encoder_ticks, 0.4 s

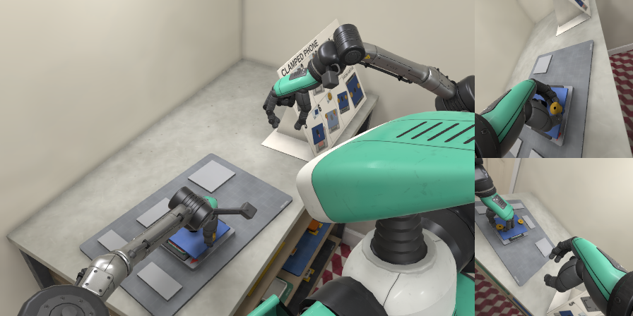R joints 124 64 -73 117 -81 82 -154, 467 -160 251, 1 0 -100, 84 54 1, 34, tips 15 22 124, 24 71 125, 6 72 125, -10 41 66, -21 39 60. L joints 149 51 -132 130 85 -39 39, 456 81 61, -1 0 -100, -75 66 1, 22, tips 15 -29 124, 23 -66 125, 6 -66 125, -10 -41 64, -21 -39 58. Torso joints 152. Base. Camera -58 425 795, 59 -49 -64, -65 -76 -1
3460,2771,1220,3383,1125,2985,293,34,15,22,124,24,71,125,6,72,125,-10,41,66,-21,39,60,3747,2630,548,3532,3016,1607,2491,22,15,-29,124,23,-66,125,6,-66,125,-10,-41,64,-21,-39,58,152,0,0,2048

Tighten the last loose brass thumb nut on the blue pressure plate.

3464,2772,1217,3383,1127,2984,292,34,15,22,124,24,71,125,6,72,125,-10,41,66,-21,39,60,3454,2693,832,3385,3347,1471,1757,6,16,-39,121,23,-62,124,6,-62,123,-10,-41,60,-20,-39,55,153,0,0,2048
